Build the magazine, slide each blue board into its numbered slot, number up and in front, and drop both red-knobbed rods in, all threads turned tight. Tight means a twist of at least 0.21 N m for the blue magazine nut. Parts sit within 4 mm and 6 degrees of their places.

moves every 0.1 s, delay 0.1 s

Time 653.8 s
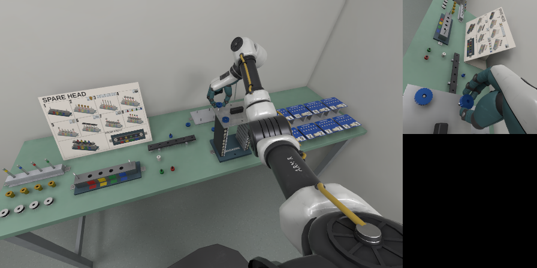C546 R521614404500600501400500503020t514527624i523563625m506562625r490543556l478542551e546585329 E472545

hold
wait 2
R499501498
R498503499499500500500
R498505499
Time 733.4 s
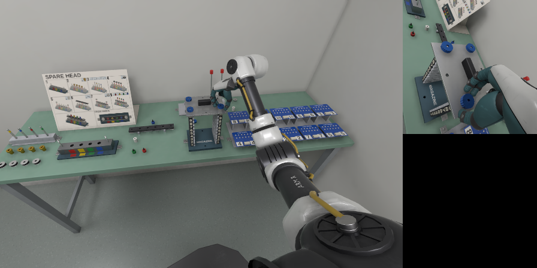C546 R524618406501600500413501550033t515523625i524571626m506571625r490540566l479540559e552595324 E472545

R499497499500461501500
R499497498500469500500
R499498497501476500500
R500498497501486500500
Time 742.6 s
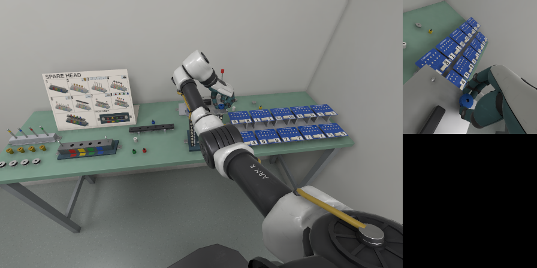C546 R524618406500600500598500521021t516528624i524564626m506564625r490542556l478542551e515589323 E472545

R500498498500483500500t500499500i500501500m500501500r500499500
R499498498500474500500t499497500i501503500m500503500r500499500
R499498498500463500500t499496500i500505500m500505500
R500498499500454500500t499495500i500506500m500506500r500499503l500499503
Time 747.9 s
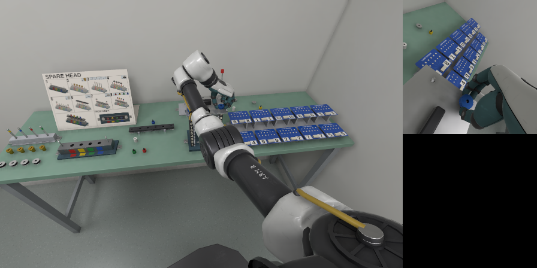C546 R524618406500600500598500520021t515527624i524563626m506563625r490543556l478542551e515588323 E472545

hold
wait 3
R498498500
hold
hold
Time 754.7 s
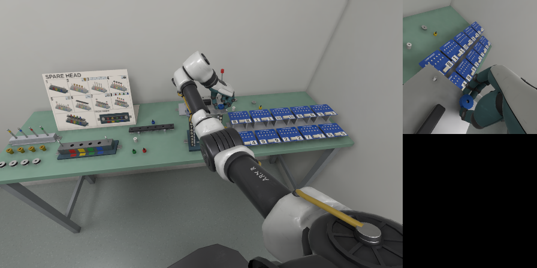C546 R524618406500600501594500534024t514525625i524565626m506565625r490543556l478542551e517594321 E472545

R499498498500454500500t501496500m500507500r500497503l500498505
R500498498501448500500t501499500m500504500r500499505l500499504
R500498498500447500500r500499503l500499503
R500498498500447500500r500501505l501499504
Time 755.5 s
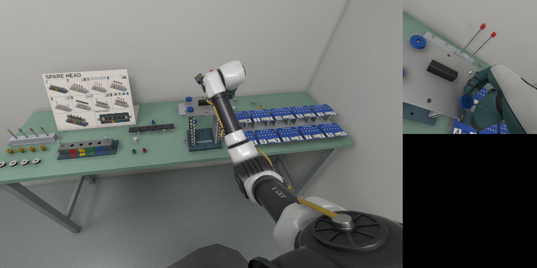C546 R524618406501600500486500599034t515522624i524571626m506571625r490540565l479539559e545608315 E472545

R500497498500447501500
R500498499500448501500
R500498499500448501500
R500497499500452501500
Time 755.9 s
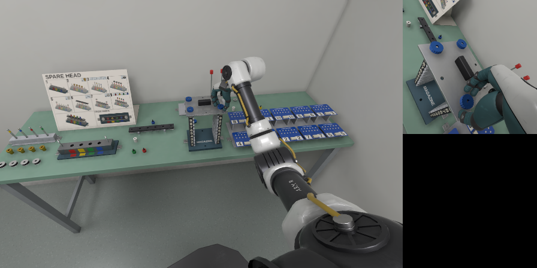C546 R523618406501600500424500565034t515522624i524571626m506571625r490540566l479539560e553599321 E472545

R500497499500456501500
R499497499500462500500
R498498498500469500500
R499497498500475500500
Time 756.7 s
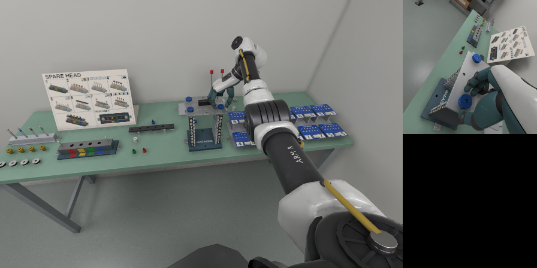C546 R524618406499600499400499494034t515522624i524571626m506571625r490540566l479539560e543575333 E472545

hold
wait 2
R499499496500499500500
hold
hold
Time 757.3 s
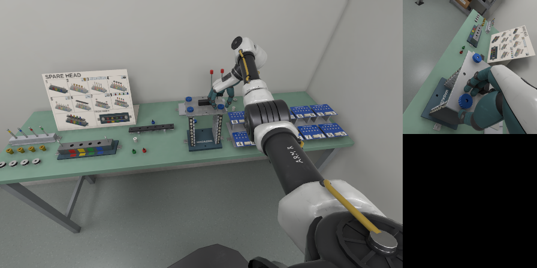C546 R524618406500600499400500493034t515522624i524571626m506571625r490540566l479539560e542575333 E472545

hold
R500497497501501500500t500505500i500493500m500496501
hold
R500498497500501500500t500505500i500493499m500495500
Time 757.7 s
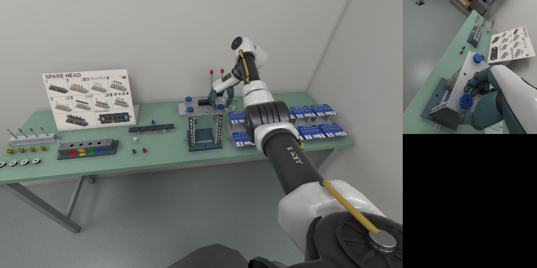C546 R524618406500600500400500494027t515526624i524566626m506568626r490540566l479539560e543577332 E472545

R499498497500501500500t500504500i500493500m500494500
R499498497500502500500t500499500i500498500m500494500
R500498497500503500500m500495500
R500499498500511500500t500505499i499496499m500499499
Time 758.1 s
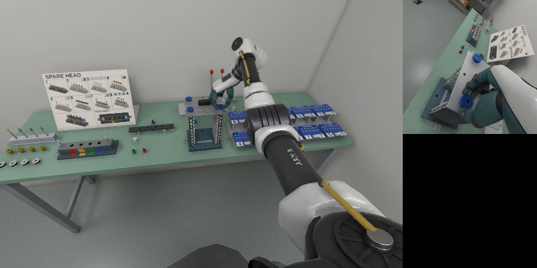C546 R524618406499600500400499497024t515525625i524564626m506563626r490540566l479539560e544578332 E472545

R501499498500521499500t501511498i499493498m500497498r500500498l500500498
R501499497500531500500t501515496i499491497m500496497r500500497
R500498497500538500500t502515496i499491497m500494497l501500497
R500498497500544500500t503515496i498490497m500493497r500500497
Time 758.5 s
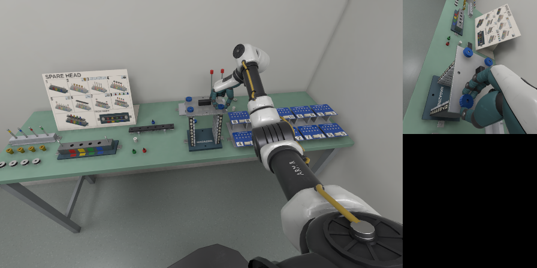C546 R524618406500600500406500534020t513528624i525563626m506564625r490540564l479539558e551593325 E472545

R500498498500548500500t504514496m500492497r500500497l501501497
R499498498500552500500
R499498498500554500500t505514497r500500497l500500498
R499498498500555500500r500500497l500500498
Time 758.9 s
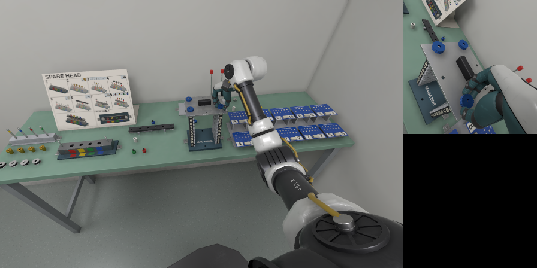C546 R524618406499600499449500586020t513529624i524563626m506564625r490540560l479540555e551606316 E472545

R499498498500555499500
R499498498500555499500t504514496i498489497r500501498l500501498
R499498498500555499500
R499498498500554499500
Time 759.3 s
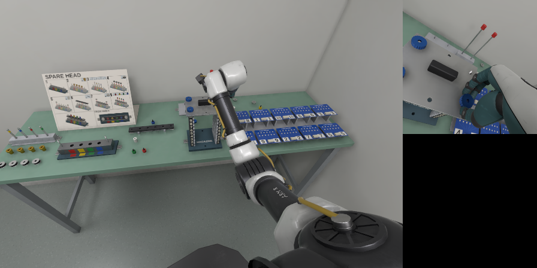C546 R524618406499600500521500598020t515528624i525564626m506564625r491541558l479541552e535609314 E472545

R499498498499555499500r499501499l500501499
R499498498499555499500
R499498498499554499500
R499498498499551499500r500501499
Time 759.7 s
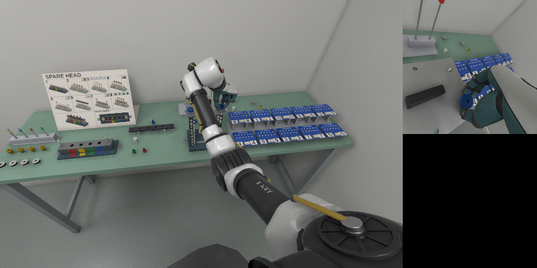C546 R524618406499600500582501557020t515528624i525563626m506563625r490541557l478542552e521600318 E472545

R499497498500542499500
R499497497500530499500
R499497497500516499500
hold
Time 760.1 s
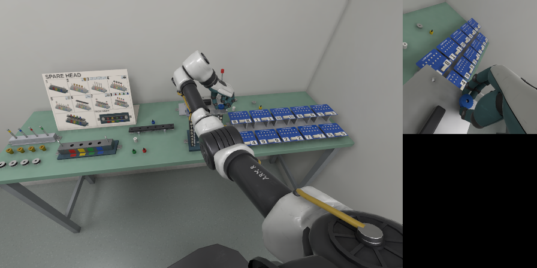C546 R524618406500600501599500517020t515528624i525563626m506563625r490542556l478542551e515588324 E472545

hold
R499498498500496500500t503513497i498491497m500495498r500501499
R499498498500491500500t501505499i499496499m500498499
R499498498500482500500t500499500i500501500m500501500r500499500
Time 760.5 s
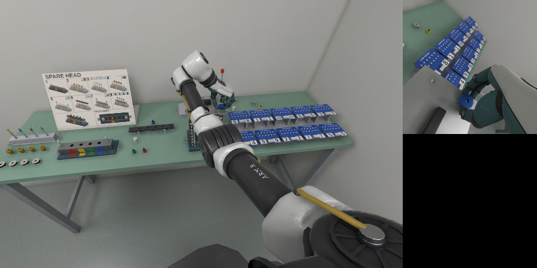C546 R524618406500600500598499521021t516528624i525564626m506563625r490543556l478542551e515589323 E472545

R499498498500474500500t499497500i500502500m500503500r500499500
R499498499500462500500t499495500i500504500m500505500
R500498499500453500500t499494500i499508499m500507500r500499502l500498502
R501498498500448500500t500497500r500499506l501497503
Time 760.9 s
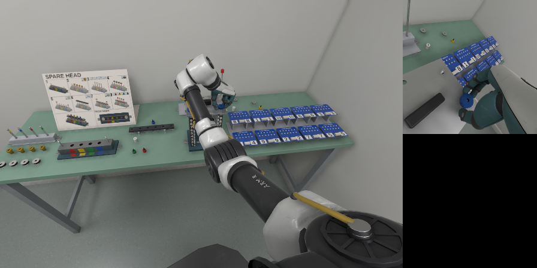C546 R524618406500600500577500564031t515523625i525569626m506569625r490541556l478541552e521602317 E472545

R500498498500447500500i499503499m500502500r500499505l500498505
R500498498500446500500t500501500
R500498499501447500500i500498500r500500502l500500503
R500498499500446501500r500500502
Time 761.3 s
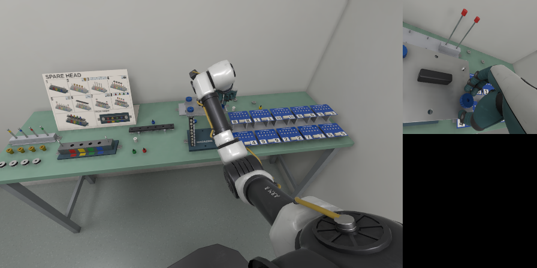C546 R524618406500600500515500599034t515522624i524572625m506571625r490540562l478539556e536610314 E472545

R499498499500446501500l501500502
R499497499500447501500r500500502
R500498498500447500500r500500502l500500502
R500497499500447500500r500500502
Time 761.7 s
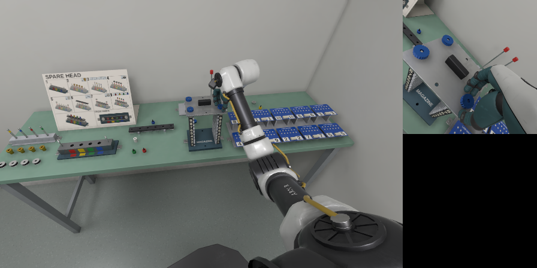C546 R523618406501600500444500583033t515523624i524571625m506571625r490540564l479539558e552605317 E472545

R500498499500448501500r500500502l500500501
R500497499500452501500
R501498499500455501500
R500497499500461500500
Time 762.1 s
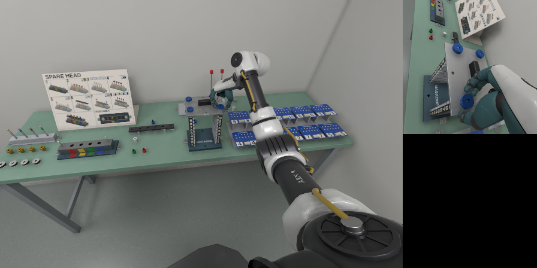C546 R524618406500600500405500530033t515523624i524571625m506571625r490540566l478539559e551592325 E472545

R499498498500468500500
R499497497500474500500
R499497497500484500500
hold
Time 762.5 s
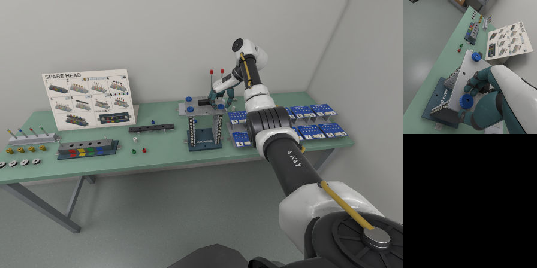C546 R524618406499600499400499494033t515523624i524571625m506571625r490540566l479539559e543576332 E472545

hold
hold
hold
R499499497500501500500t500505500i500495500m500495500
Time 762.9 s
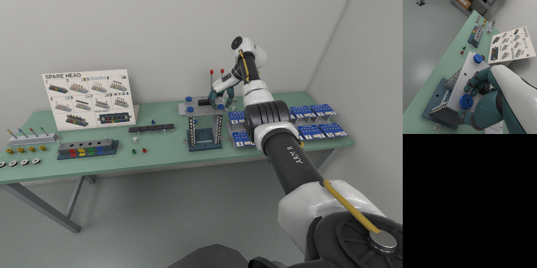C546 R524618406500600499400500493033t515523624i524571625m506571625r490540566l479539559e542576333 E472545

hold
R499498497500501500500t500505500i500495500m500495500
R500497497501502500500t500500499i500495500m500495500
Rt500499500i500495500m500495500
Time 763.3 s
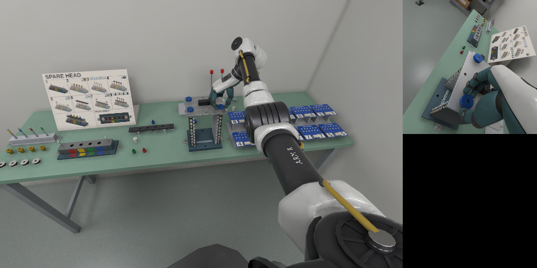C546 R524618406500600500400500495024t515526625i524565626m506565625r490540566l479539559e543577332 E472545

R500499497500503500500i500494500m500499500
R500499498500511499500t500505499i500499499m500499499
R501499498500521499500t501511498i499498499m500497498r500500498l500500498
R501499497500531500500t502516496i499496498m500494497r500500497l501500497
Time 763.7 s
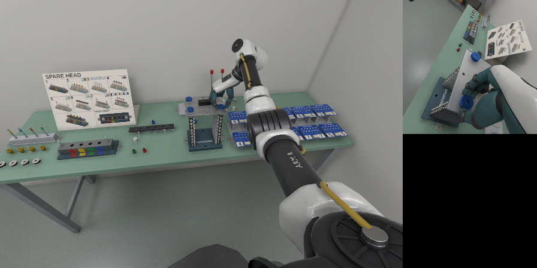C546 R524618406501600500400501510023t514526624i524563625m506564625r490540566l478539559e547585329 E472545

R500498497500538501500i499494498m500493497
R499498497500543500500i499492498r500500497l501501497
R499498498500549500500m499492497r500500497
R499498498500553500500i498493498l500500498
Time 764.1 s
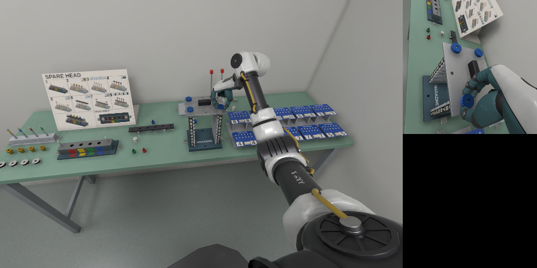C546 R524618405500600499422501562021t514529624i525563625m507565625r490540562l479540555e554600320 E472545

R499498498500554500500t503512497r500500497l500500498
R499498498500554500500
R500498498500554500500r500500497l500501498
R500498498500555499500
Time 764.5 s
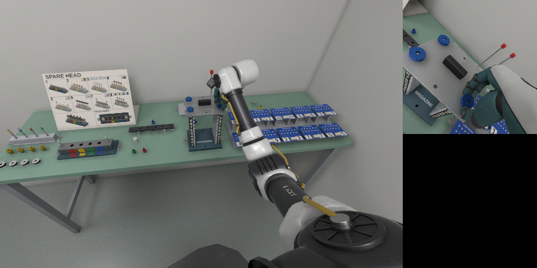C546 R524618406499600500484500599021t515529624i524564626m506565625r491540559l479540553e545609314 E472545

R500498498499555499500
R499498498499555499500t501511497i498492497r499501499l500501499
R500498498499555499500
R500498498499555499500
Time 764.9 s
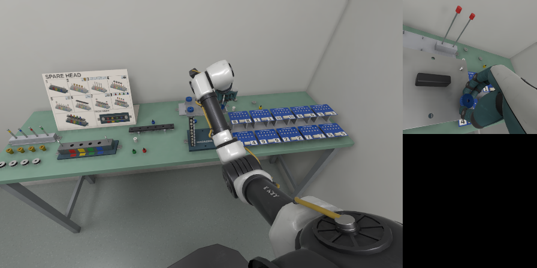C546 R524618406499600500555500583021t516529624i524564625m506564625r490541557l478541552e527607315 E472545

R500498497499555499500i499492498r500501499l500501499
R499498497499551499500t500510497i499493498m500494498
R499497497500543499500t499511497r500501499
R499497497500530499500t499512497i499492498r500502499
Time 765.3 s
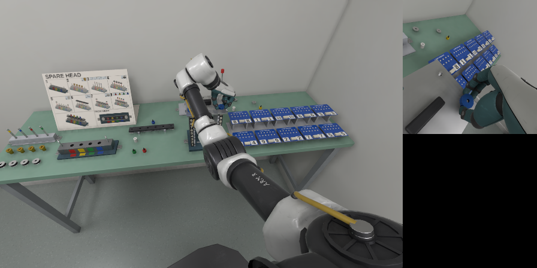C546 R524618406500600501596500530021t516528624i524564625m506564625r490542556l478542551e517592322 E472545

R500497496500516499500m500493498
R500497496499506500500
hold
hold
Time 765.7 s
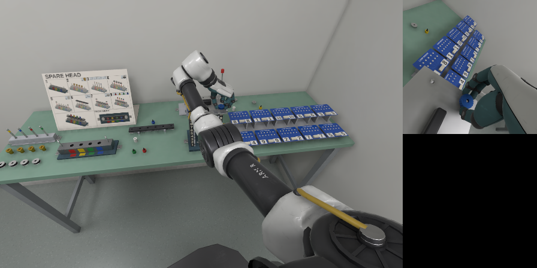C546 R524618405500600501599500515021t515528624i525563625m506563625r490543556l478542551e515587323 E472545

R499498497500495500500t500511497i498494498m500495498
R499498497500490500500t500505499i499497499m500498499
R499498497499482500500t500499500i500501500m500501500
R499498498499474501500t500497500i500503500m500503500
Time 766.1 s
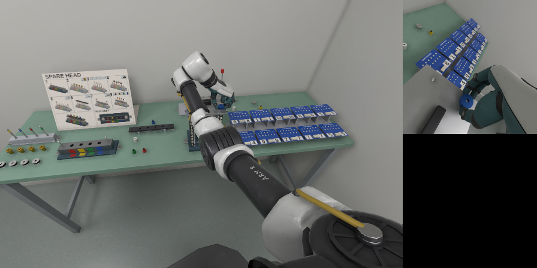C546 R524618405501600501596499526022t516527624i524565625m506564625r490543556l478542551e516591322 E472545

R499498498500462501500t500495500i500504500m500505500
R499498499500452500500t500495500i500506500m500507500r500498504l501498502
R500499498500447500500t500498500i500505500m500505500r500499503l500499503
R500498499500447500500i499502500r500498507l501498506
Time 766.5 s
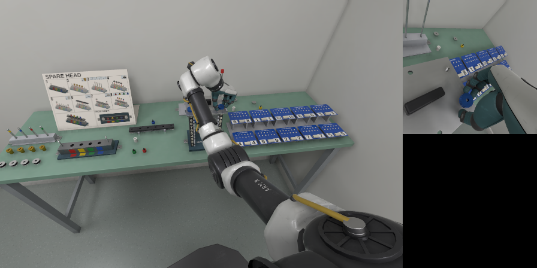C546 R524618406500600500564500576033t515522624i525571626m506571625r490542558l478541553e524605316 E472545

R500498499500447500500r500500504l500499504
R499498499501446500500r500500504
R499498498501447500500r500500502l500500502
R499498498500446501500r500500502
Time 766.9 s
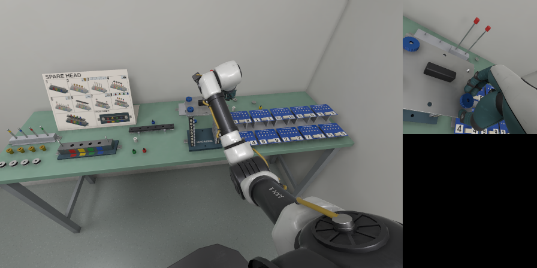C546 R524618406501600500497500600033t515523624i523571625m506571625r490542563l478540557e541610314 E472545

R500497499499446501500
R500498499499447501500r500499501l500500501
R500498499500447501500r500499501
R499498499500447501500
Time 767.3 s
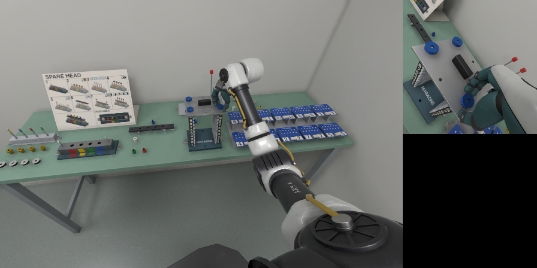C546 R524619406501600499430501572033t515523624i523571625m506571625r490541565l478540558e553603319 E472545

R499497499500451501500r500499501l501500501
R500497499500455501500
R500497498500462501500r500500501l501499501
R499498498500468500500m501501500
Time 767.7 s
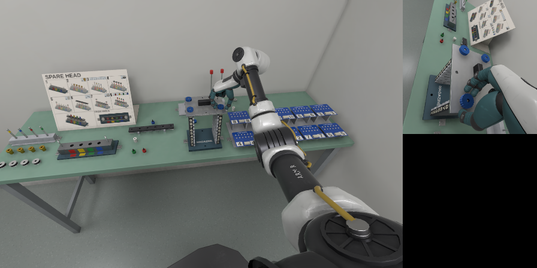C546 R524618406500600499402500518033t515523624i523571625m506571625r490540566l479539559e548588328 E472545

R499497498500474500500
R499497497501484500500
hold
hold
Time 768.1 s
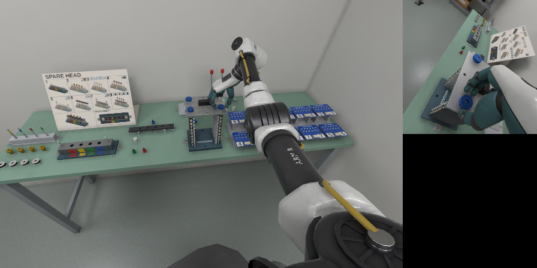C546 R524618406500600500400500493033t515523624i523571625m507571625r490540566l479539560e543577332 E472545

hold
hold
Rt500504500i500495500m500495500
hold
